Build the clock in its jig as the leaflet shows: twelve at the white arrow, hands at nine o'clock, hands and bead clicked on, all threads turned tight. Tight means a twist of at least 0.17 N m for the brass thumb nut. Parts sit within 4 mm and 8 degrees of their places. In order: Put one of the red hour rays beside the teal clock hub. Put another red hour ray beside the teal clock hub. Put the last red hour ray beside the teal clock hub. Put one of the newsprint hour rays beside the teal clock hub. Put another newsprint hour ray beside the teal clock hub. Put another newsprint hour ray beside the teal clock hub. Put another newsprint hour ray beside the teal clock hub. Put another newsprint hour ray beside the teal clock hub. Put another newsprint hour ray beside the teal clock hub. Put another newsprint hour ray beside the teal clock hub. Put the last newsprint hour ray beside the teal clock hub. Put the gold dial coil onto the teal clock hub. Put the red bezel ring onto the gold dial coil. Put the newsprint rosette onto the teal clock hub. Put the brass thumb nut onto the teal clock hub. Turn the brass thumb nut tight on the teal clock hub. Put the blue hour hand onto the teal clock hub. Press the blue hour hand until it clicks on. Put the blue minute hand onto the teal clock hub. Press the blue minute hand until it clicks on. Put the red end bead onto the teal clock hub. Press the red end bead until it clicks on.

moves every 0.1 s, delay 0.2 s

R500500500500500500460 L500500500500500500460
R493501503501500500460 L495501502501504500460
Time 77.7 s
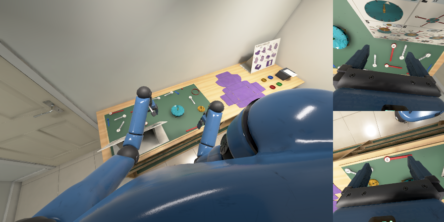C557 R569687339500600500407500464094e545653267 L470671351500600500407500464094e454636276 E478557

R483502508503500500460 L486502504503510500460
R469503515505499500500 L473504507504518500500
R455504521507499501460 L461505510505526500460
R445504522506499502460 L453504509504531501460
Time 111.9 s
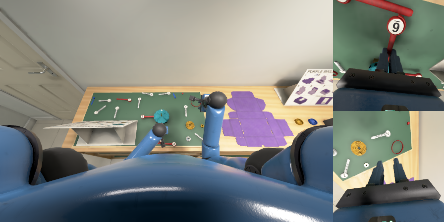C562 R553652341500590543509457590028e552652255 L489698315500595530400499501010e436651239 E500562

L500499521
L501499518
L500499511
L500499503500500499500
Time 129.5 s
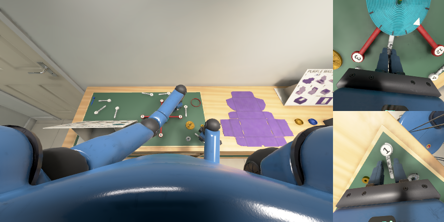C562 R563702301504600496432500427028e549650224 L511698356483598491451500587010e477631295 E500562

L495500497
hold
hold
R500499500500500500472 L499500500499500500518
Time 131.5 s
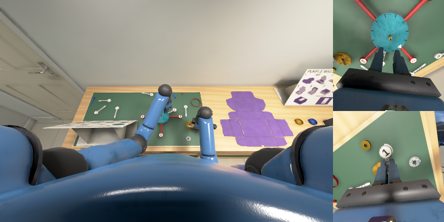C562 R550695320500600498473498404010e552652243 L493680346498600504442496581028e459646277 E500562

R460495551502465499500 L467485480505494497500
R458498550502465499500 L477502479499496500500
R458499551502465499500 L487513485497498501500
R460497552501466499500 L494516493498499501500
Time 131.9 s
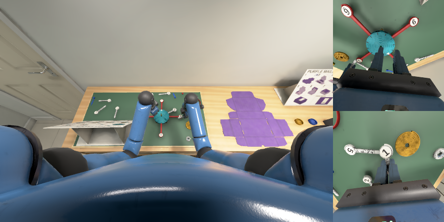C562 R531692346502600500534500406010e546648272 L475672337506598517432491573028e448651259 E500562

R463495548501468499500 L498512498
R468495541502472499500 L500505499
R475502527502479500500
R482512511502486500500
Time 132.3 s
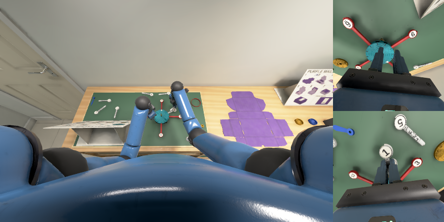C562 R514691367503600502575499434010e536638292 L472678334505599514431493572028e447652255 E500562

R488518498501493500500
R493518493
R497513494
R499506497
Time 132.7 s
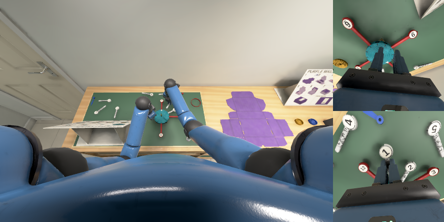C562 R506695372503600504586500448010e533635295 L473678334505599515431493572028e447652256 E500562

hold
hold
R500499499
R498499494
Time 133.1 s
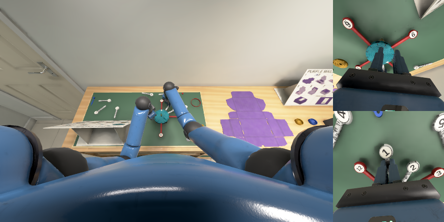C562 R505699370503600504586500448010e533636294 L473678334505599515431493572028e447652256 E500562

R495500489
R493500487
R491500486
R492500487
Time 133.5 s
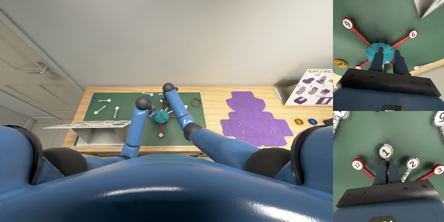C562 R504699367503600504586500448010e533637291 L473678334505599515431493572028e447652256 E500562

R495500490
R497500494 L500500500
hold
hold
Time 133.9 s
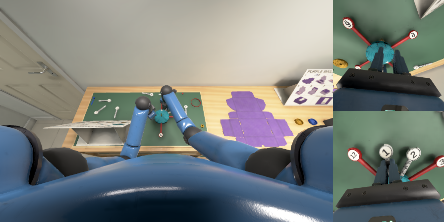C562 R501699363503600505586500448010e533640287 L473678334505599515431493572028e447652256 E500562

hold
R500500499500500500518
hold
hold
hold
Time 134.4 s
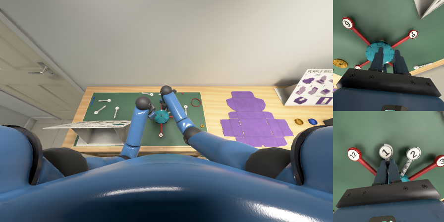C562 R501699363503600505586500448010e533640287 L473678334505599515431493572028e447652255 E500562

hold
hold
R500498500 L498499500
R500489500 L490493504502501502500
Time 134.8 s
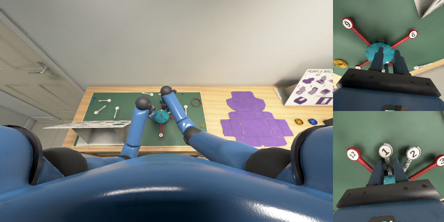C562 R501699362503600504586500448028e533640287 L473678334505599515431493572028e447652256 E500562

R501479501 L479485508505502504500
R503472507499504500500 L463477510508501506500
R507470516498510500500 L449472509509500508500
R513473529498519500500 L441471505509497508500
